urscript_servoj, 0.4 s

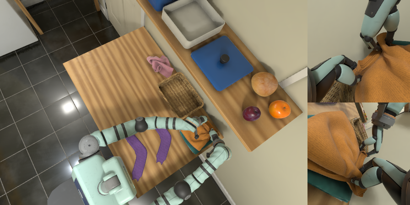R joints 105 24 -14 27 86 -82 -47, 813 -90 66, 38 0 -93, 26 96 11, 3, tips 17 32 104, 15 49 106, 4 46 104. L joints 104 17 -34 45 51 -85 62, 801 13 63, 16 0 -99, -99 4 -16, 0, tips 8 -38 102, 19 -45 104, 3 -51 106. Torso joints 76. Base. Camera 329 10 1221, 23 22 -95, 84 -53 8
servoj([1.8267, 0.4182, -0.2432, 0.4712, 1.5020, -1.4399, -0.8134]) # right
rq_move(247) # right
set_thumb([0.017, 0.032, 0.104]) # right
set_index([0.015, 0.049, 0.106]) # right
set_middle([0.004, 0.046, 0.104]) # right
servoj([1.8125, 0.2922, -0.5945, 0.7813, 0.8841, -1.4891, 1.0746]) # left
rq_move(255) # left
set_thumb([0.008, -0.038, 0.102]) # left
set_index([0.019, -0.045, 0.104]) # left
set_middle([0.003, -0.051, 0.106]) # left
set_torso([0.076])
set_base([0.000, 0.000, 0.0000])

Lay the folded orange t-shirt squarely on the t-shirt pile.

servoj([1.8104, 0.4251, -0.2401, 0.4847, 1.5053, -1.4486, -0.8251]) # right
rq_move(220) # right
set_thumb([0.012, 0.026, 0.104]) # right
set_index([0.018, 0.053, 0.105]) # right
set_middle([0.004, 0.053, 0.105]) # right
servoj([1.9626, 0.1990, -0.5762, 0.4020, 0.9335, -1.3740, 0.8984]) # left
rq_move(220) # left
set_thumb([0.012, -0.025, 0.104]) # left
set_index([0.018, -0.053, 0.106]) # left
set_middle([0.003, -0.053, 0.105]) # left
set_base([0.000, 0.000, 0.0001])
